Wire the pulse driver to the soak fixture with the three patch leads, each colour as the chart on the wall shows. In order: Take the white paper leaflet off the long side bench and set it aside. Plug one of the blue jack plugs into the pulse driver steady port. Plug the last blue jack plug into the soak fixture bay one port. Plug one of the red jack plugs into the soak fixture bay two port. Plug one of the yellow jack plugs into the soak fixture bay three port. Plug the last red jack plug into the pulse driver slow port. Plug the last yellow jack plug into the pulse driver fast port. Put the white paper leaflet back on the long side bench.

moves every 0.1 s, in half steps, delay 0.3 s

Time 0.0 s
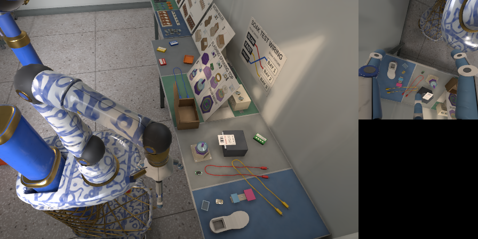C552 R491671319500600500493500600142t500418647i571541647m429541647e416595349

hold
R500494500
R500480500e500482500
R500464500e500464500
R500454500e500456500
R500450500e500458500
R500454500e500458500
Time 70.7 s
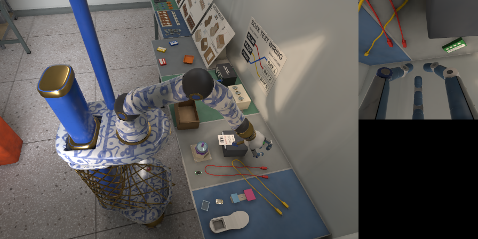C552 R608724379564577498540469586026t500479647i518510646m482510647e518612371

R512558456500504500500
R507552483500502500500
R504530498
R502510501
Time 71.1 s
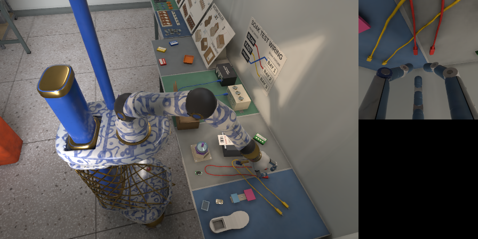C552 R612734358561579494547469583026t500479647i518510646m482510647e521622361

hold
hold
hold
R502516501
R502530501500498500500
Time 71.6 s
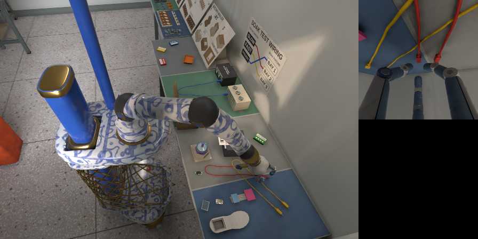C552 R613741355561579494548469582026t500479647i518510646m482510647e523628357

R503532499
R500524500
R500514500
hold
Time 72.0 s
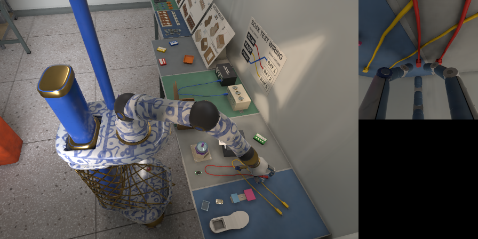C552 R613745356561579494547469583026t500479647i518510646m482510647e524631356

hold
Rt500501501i498499501m503498500
Rt500503501i493496501m505497500
Rt500504501i494497500
Rt500505500i494497499m505497499
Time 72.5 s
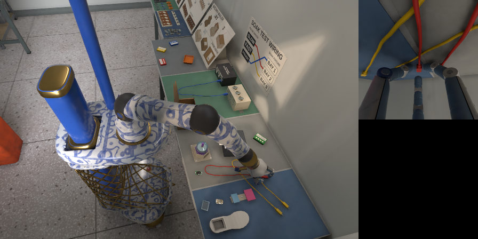C552 R613747355561579494547469583025t500480646i518510646m482510647e525634355

Rt500505500i496498499m504497500
Rt500503498i494496497m505497497
Rt500509495i487491492m512493493
Ri487491492
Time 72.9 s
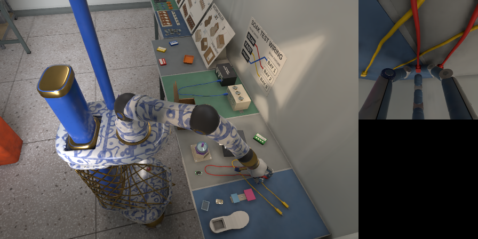C552 R613748356561579494547469583013t500485647i513508647m487507646e525634355

Rt500506497i492493495m504498498
Rt500508496i489491493m503498498
Rt500510495i487489491m505497497
Ri486488490m506497496
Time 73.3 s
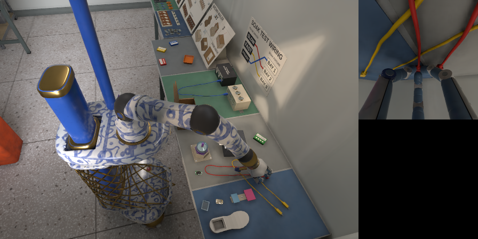C552 R613748356561579495547469583005t500487646i510508646m495503643e525634355

R500498500
R497482501i487488491e491488492
R496464500m505498498
R494458499
R495462501t500511494i487487490m502499499
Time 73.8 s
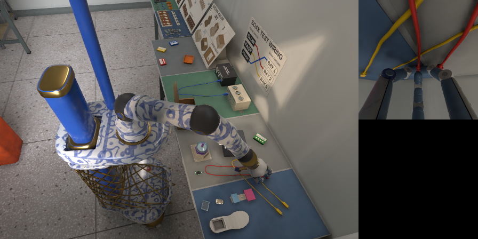C552 R613748356561579495547469583004t500487645i510507646m496502642e525634355

R497478501
hold
Ri487486490
hold
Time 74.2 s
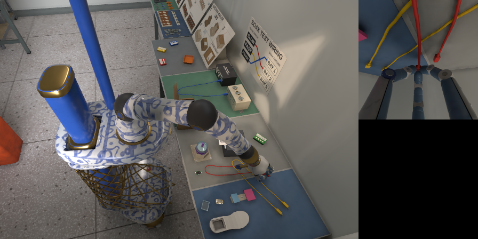C552 R613741356561579495547469583003t500487646i510507646m497502641e522628355

R499494502i488485490
R499472506498498499500
R495450516498496499500
R496440542499492497500i487485489m501500500
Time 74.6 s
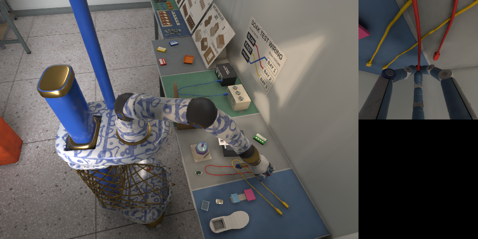C552 R612739356561579495547469583003t500487645i510507646m497502641e522627356

R500442567500490496500
R503448585500488496500i487484489
R502452592500486496500t501512494m500500501
R499458592500486496500t501512494
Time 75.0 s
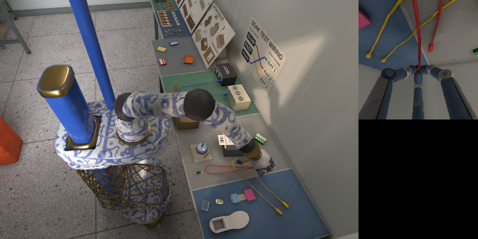C552 R612730360563578496544469584003t500487645i510507646m497502641e519620359

R492466595500486496500e494478534
R486478599500486496500t501512493e494482534
R479486599499486497500e498486531
R472494598500488500500e501490531
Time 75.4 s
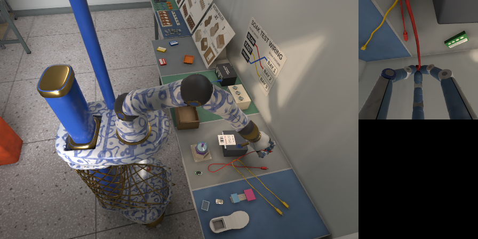C552 R612719379565576502535468588004t500487646i510507646m497502642e517612367

R470500598502488501500e502494532
R468504597502488501500e506496534
R468502597500490500500t501513493i487483488m499501500e506496536
R463506597500490500500e507500539
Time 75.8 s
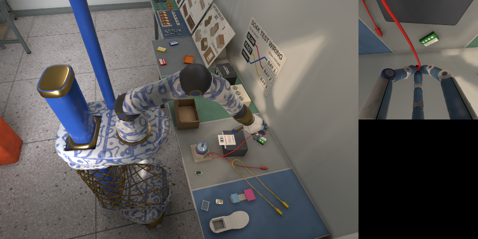C552 R608716401566574508525467591004t500487645i510507646m496502642e516609374

R461510598500490500500
R454512601
R449516602501496503500
R443522604
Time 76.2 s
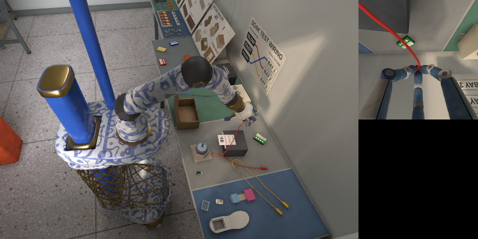C552 R601717422566574514518467593004t500487645i510506646m496502642e517608382

R442526603
R440526602
R438526601
R442530598
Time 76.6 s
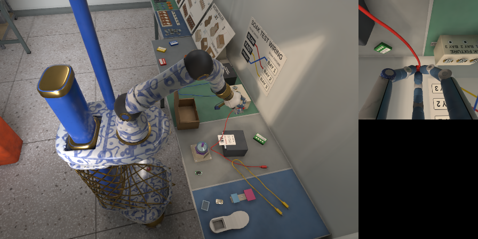C552 R590720445564575516515467593005t500487645i510506646m495503642e519610393

R454532589
R484536563500500496500t501513493i487484489m499499501
R510536534502500492500
R516522512t501514493i486483488m501498500
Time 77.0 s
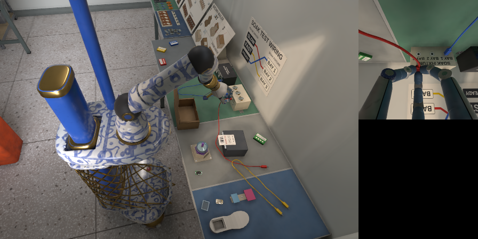C552 R577727466565575516515467593005t500487645i510506646m495503642e523617407

R506508501t501515492i484482486m504497498
R500500500501500498500t501514493i486483488m502499499
Rt501513493i487484488m500501500
Rt501513493
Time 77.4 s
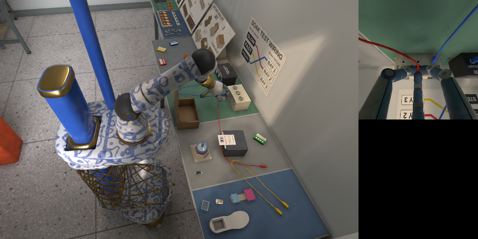C552 R577733476567572517514466593005t500487645i510506646m494502643e526625414

Rt501513493
hold
hold
hold
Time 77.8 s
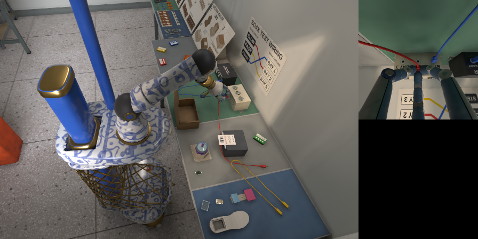C552 R577734476567572517513465593005t500487645i510506646m495502643e526625414

hold
R501498498
hold
hold
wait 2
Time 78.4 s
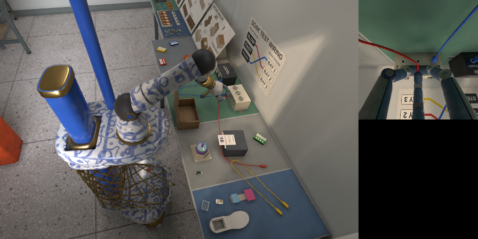C552 R577733476567572517513465593005t500487645i510506645m495503643e526625414

Rt501513493i487485489m500499500
Rt501513493
Rt501513493
Rt501513493
R501508498t501513493
R503528499t501513493
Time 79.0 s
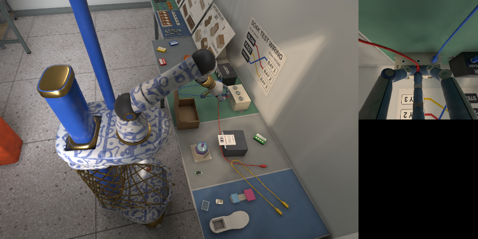C552 R577733476567572517513465593005t500487645i510506645m494503643e526625414

R503538502501500498500t501513493
R503532502t501513493
R505520503t501513493
R506510501t501513493
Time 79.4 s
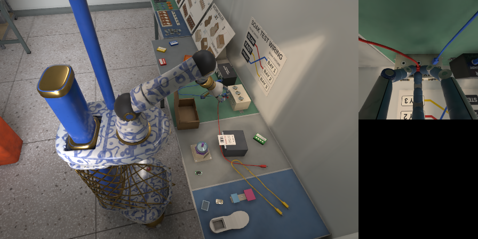C552 R577736475567572517514465593005t500487645i510506645m494503643e527627415

R508504502t501513493
R512500503t501513493
R514500504t501513493
R512500503t501513493
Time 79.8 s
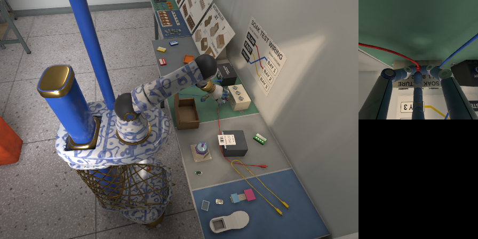C552 R579741476568571517513465593005t500487645i510506645m494503643e529632416

R511498502t501513493i486484489m505498497
Rt501515492i484483487m508497495
R506500501t501517491i482482486m509496494
R506500501t501518490i481482484m508496494
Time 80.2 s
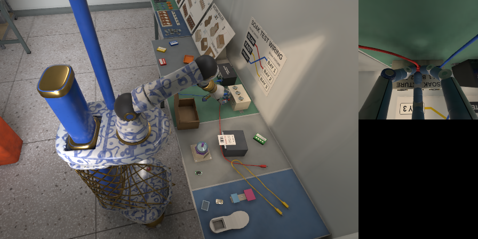C552 R581742477568571517513465593005t500487645i510506645m494502643e529633416

Rt501517490i481483485m507496495
R508500502t502516491i482483485m506496496
R512500503t502516491
R515502502t502516491m505497497
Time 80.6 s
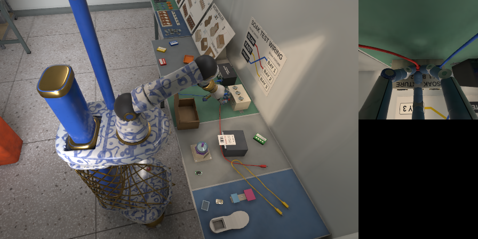C552 R581741477568571517513465593003t500486645i511505646m497501641e529633416

R515502502t502517491m504497498
R515502502t502517491i482484486m503498498
Rt502517491
Rt502518490m502498499
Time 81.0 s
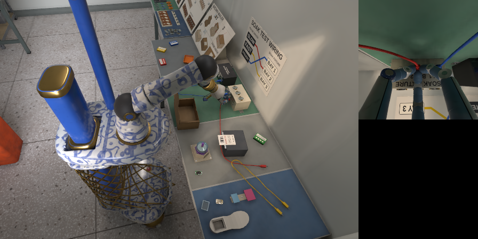C552 R582741477568572517513465593003t500486646i511504645m498500640e529633416

Rt502518490
Rt502518490
R511500502t501510495i489491493m501499500
R503500499t500501500i499499500m501500500
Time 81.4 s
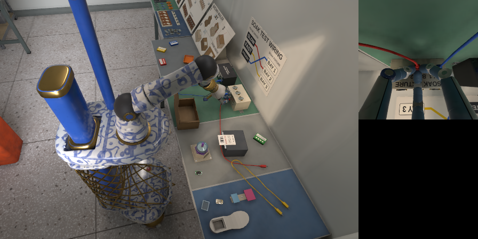C552 R582741477568572517513465593003t500486646i512504645m499500640e529633416

R498500499500500500500t500499500i501500500m499501500
Rt500499500i501500500m498501500
R498500499t500499499i501500499m497502500
Rt500499499i501501499
R492502498500500496500t500499499m498501500
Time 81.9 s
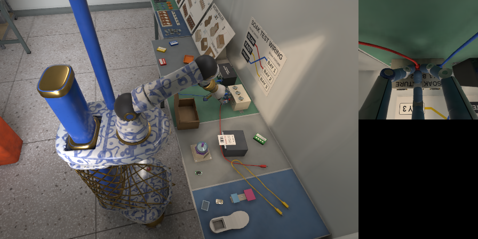C552 R582741477568572517513465593005t500484646i513505646m499500640e529633416

R484504495502500492500t500499500
R484504495502500492500
R489506496501502494500i501501501m495503503
R494506499501502494500t500500501i502502501m492505505
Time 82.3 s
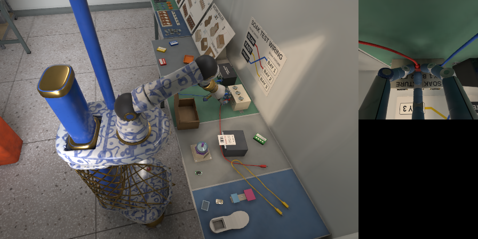C552 R581741477568571517513465593009t500482645i515506645m496501640e529633416

Ri501503501m491506505
hold
Rm495503502
hold
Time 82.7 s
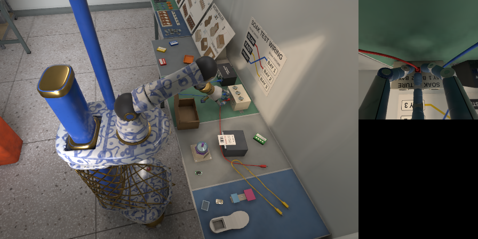C552 R579742476572567518512463592013t500481646i515506646m492504642e530635417

Rt500505500i496498500m502499501
hold
Rt500505500i496498500
Rt500505500i496498500m504498500
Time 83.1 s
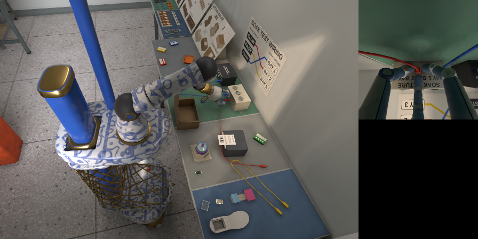C552 R579743476572567518512463592020t500482647i516509646m485508646e530635417

Ri496498500m504498500
Rt500501499i499500499m501500499
Rt500506497i493496496m506496496
Rt500511493i486492491m513493491
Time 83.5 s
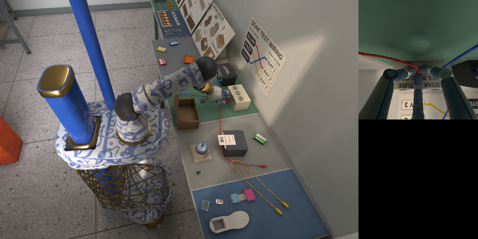C552 R579743476572567518512463592010t500487647i511506646m488507646e530635417

Rt500515491i483490488m517490489
Rt500511494i487492492m511494493
Rt500504499i494497497m503498499
hold
